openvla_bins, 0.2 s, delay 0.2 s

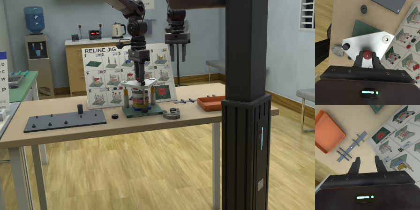R 98 -217 1647, 4 97 25, -91 -6 40, 44. L -75 -116 1482, 4 97 26, -50 -20 84, 26. Base. Camera 413, -5 -97 -26

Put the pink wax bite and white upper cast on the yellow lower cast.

128 128 128 128 128 128 102 128 132 129 128 128 128 1 128 128 128
